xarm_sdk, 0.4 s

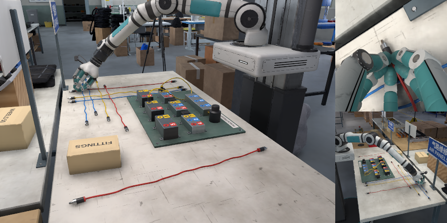R 757 -436 24, 64 4 -77, -76 -4 -64, 8, tips 0 -11 147, 12 -4 147, 8 10 148, -8 10 148, -12 -4 147. Base. Camera 755 945 437, -31 -87 -39, -94 34 0
arm.set_servo_cartesian([756.8, -435.6, 23.7, -140.0, 0.1, -86.6])
arm.set_gripper_position(45)
arm.move_thumb(0.0, -11.5, 147.1)
arm.move_index(11.9, -3.9, 147.1)
arm.move_middle(8.3, 9.6, 147.8)
arm.move_ring(-8.0, 9.7, 147.5)
arm.move_little(-11.6, -3.8, 147.1)
base.move(0.0, 0.0, 0.0)

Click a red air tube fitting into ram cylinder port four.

arm.set_servo_cartesian([757.4, -435.8, 53.4, -140.0, 0.1, -86.6])
arm.set_gripper_position(0)
arm.move_thumb(0.0, -10.9, 147.1)
arm.move_index(9.9, -3.0, 146.4)
arm.move_middle(4.5, 7.9, 146.0)
arm.move_ring(-4.9, 7.9, 146.8)
arm.move_little(-9.7, -2.8, 146.4)
base.move(-0.2, 0.1, 0.0)
